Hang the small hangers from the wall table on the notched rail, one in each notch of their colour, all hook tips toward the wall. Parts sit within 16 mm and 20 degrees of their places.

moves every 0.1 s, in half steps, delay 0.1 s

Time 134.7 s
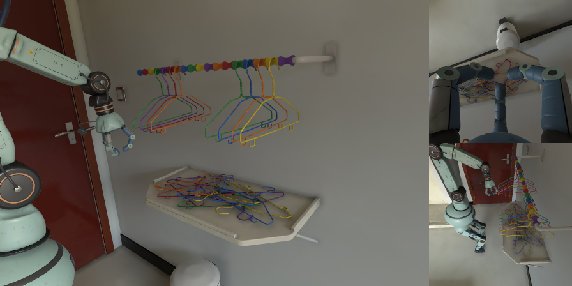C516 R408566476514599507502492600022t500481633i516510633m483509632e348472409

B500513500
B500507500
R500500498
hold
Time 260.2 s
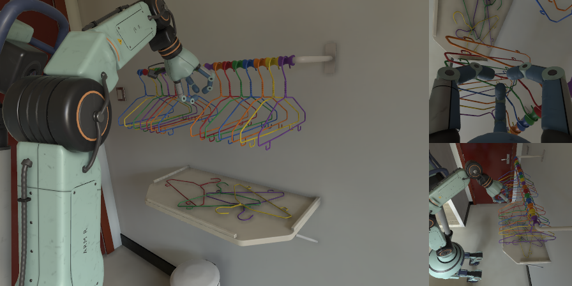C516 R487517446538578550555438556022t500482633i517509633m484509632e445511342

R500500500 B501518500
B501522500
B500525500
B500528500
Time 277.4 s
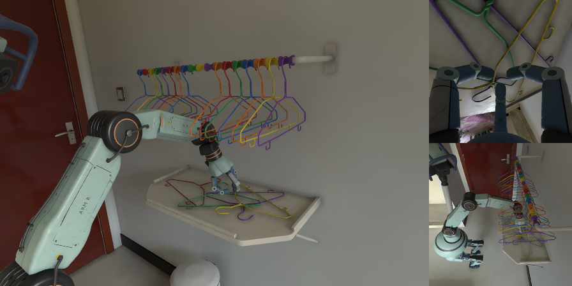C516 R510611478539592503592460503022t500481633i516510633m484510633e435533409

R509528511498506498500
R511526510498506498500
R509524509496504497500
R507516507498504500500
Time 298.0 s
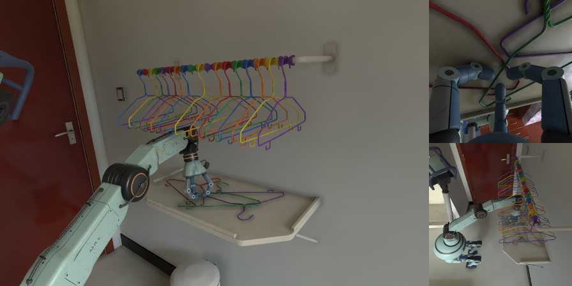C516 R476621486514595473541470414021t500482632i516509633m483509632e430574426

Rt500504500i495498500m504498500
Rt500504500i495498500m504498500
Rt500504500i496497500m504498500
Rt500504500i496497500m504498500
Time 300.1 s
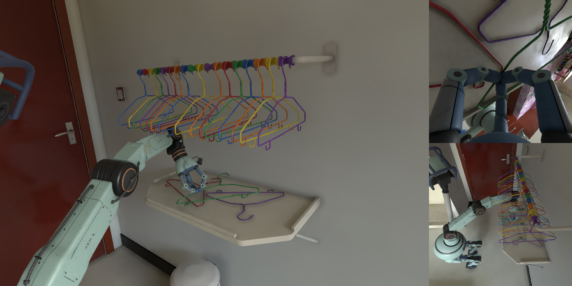C516 R477612482546578457524443422001t500491632i506505633m493505633e421569426

R468458455491492458500
R449468445496488469500t500510493i487490488m512491489
R434480437500486484500t500511493i487490487m513491488
R425486429502486500500
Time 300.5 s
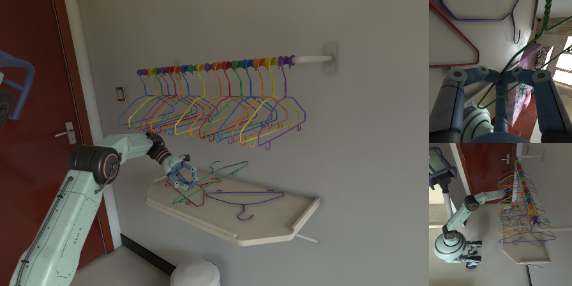C516 R471602472569557456509433426001t500491632i505506633m494505633e413554415

R421482425505488511500t500512492i486489486m514490487
R423470425509488521500t500512491i485489485m515490486
R427458430510488532500
R432450434511490538500t500513490i484488483m516489484
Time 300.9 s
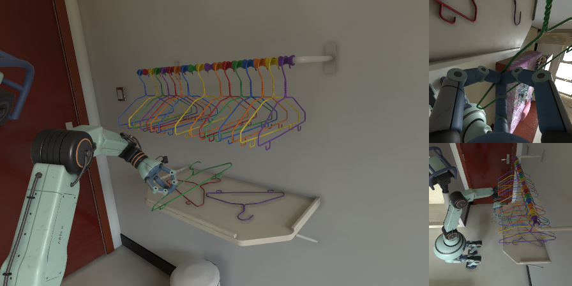C516 R454598457571562467520437425000t500492632i505506633m494505633e408538394

R437448441511490540500
R439448445510490544500t500514490i483487482m517489483
R439448445510490548500
R440450448508490549500t500515489i482487481m518488482
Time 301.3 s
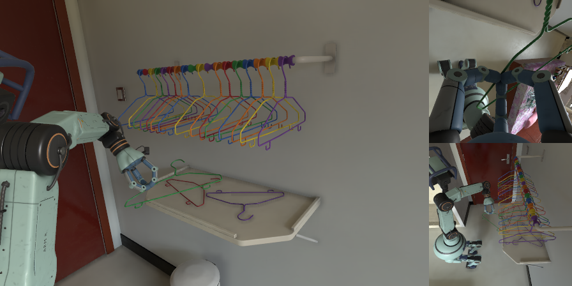C516 R440587444553582479543453423000t500492632i505506633m494505633e408531371

R442454452504490549500t500515488i482486480m519488481
R445456456502492547500i481486479m519487480
R450460463502492543500
R460466470501492536500t500516487i480485478m520487479
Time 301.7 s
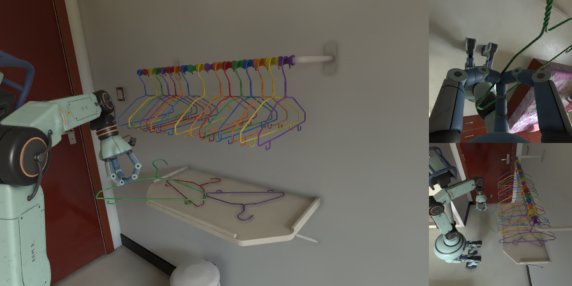C516 R426578433523596486561474425000t500492632i505506633m494505633e408529356

R471474478500492528500
R483484490500494516500
R494494497499498508500
hold
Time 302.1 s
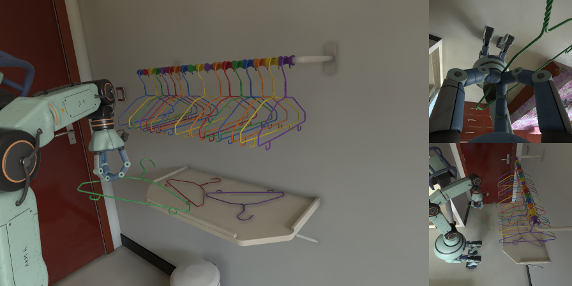C516 R419572428504599488569488429000t500492632i505506633m494505633e407529352

R500500500
hold
R500496500
R500482500e498484500
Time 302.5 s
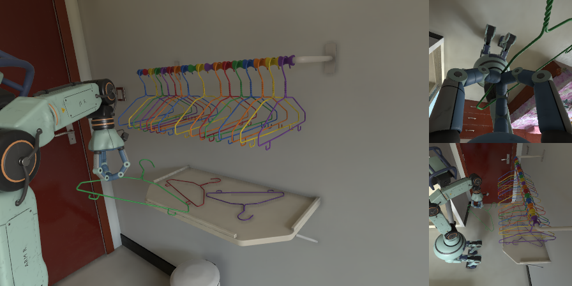C516 R419572428503599487569489429000t500492632i505506633m494505633e406529352

R498466498e494466499
R498452498e492458499
R498446500e492458503
R500452500e492458503
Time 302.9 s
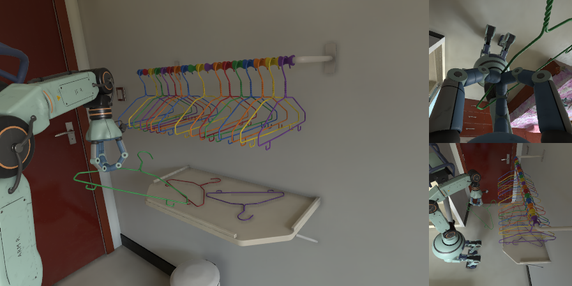C516 R419563427503599487569489429000t500492632i505506633m494505633e405523352

R500460500e490456501
R502468502e490456501
R501478504e490458501
R502494502
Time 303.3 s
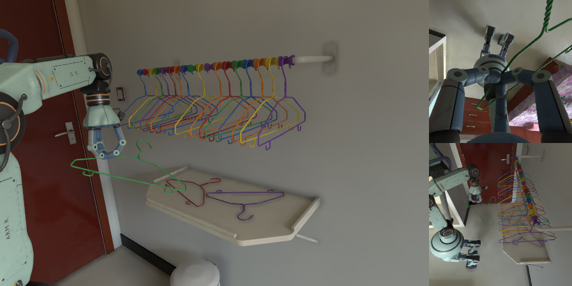C516 R419555428503599487569489429000t500492632i505506633m494505633e403513353

hold
R500500500
hold
hold
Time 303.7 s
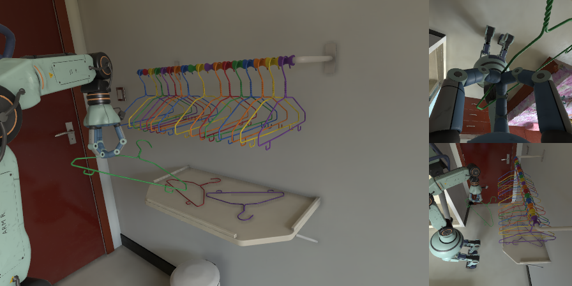C516 R419555428503599487569489429000t500492632i505506633m494505633e402511353

R506494489498498502500t500515488i482486480m518488481
R513490476496494503500t500511492i486489486m514490487
R519486464496492503500t500509494i489491489m511492490
R524482457494490503500t500507495i491492491m509493492
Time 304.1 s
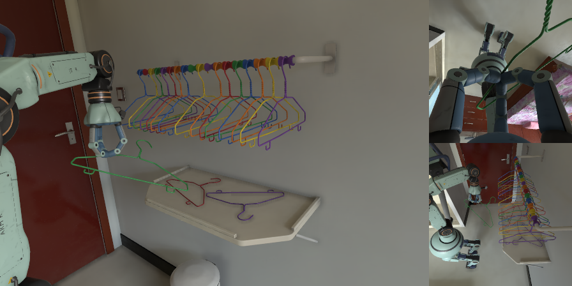C516 R421553424502599485571489431000t500492632i505506633m494505633e402510352

R524482457494488503500t500506496i493493493m507494494
R521484460494490503500t500505497i494494494m506495495
R516488468496492501500i495494495m505495496
R513490478496494501500t500504498i496495495m504496496
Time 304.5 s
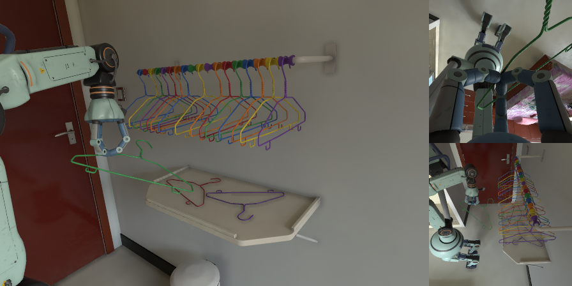C516 R426550415500598481577488437000t500491632i505506633m494505633e399510348

R508494487i496495496
Rt500503498
Ri497495496m503496497
hold
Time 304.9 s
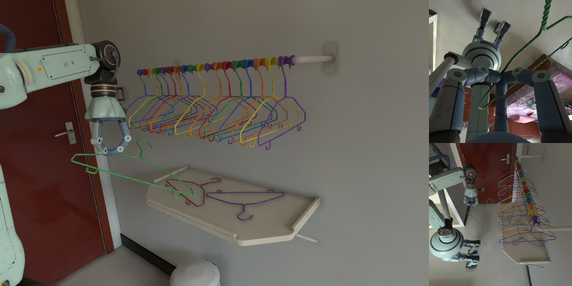C516 R427549413500598480578487439001t500491632i505506633m493505633e398510347

Rm503497497
R500500500504500503500
R500498500509502507500i497496496
R502498498512504514500
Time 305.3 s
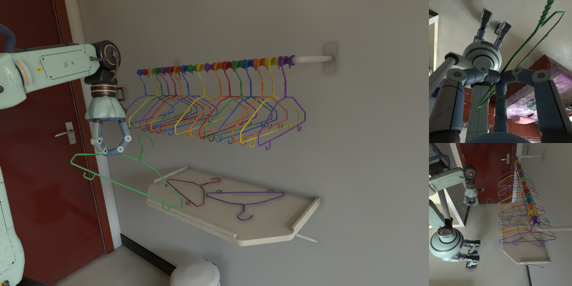C516 R427549413499598482578490438001t500491632i506505634m493505633e397510347

R502500498516506518500
R502502498519508521500
R503500496523508523500
R503500496521508521500
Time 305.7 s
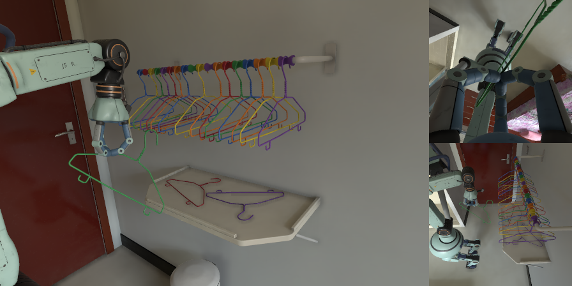C516 R427549413484599495575509434001t500491632i506506633m493505633e392510346

R502500498518508519500
R502500500514506514500
R500500500509504509500
R500500498505502505500
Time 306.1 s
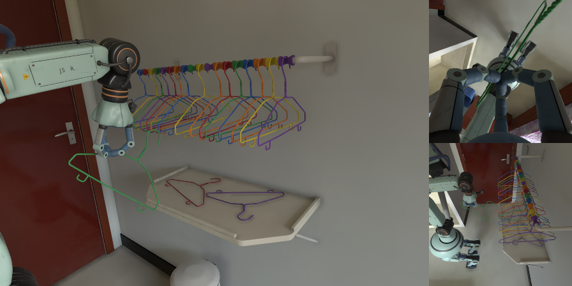C516 R427549413472595509569527433001t500491632i506506633m493505633e386510348

hold
R500500500
hold
R500500500498500500500
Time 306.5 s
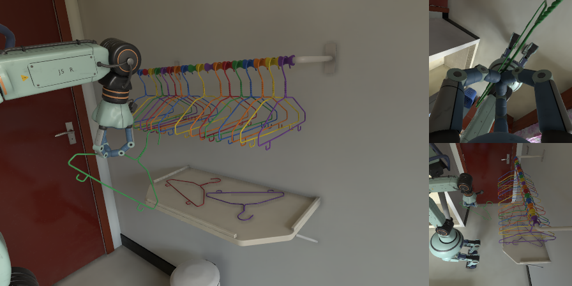C516 R427549413470595510569529433001t500491632i506506633m493505633e385510349

R500500500496498497500t500503499i497496497m503497498
R498500500493496493500
R498500502489496490500m502497498
R496500501486494486500
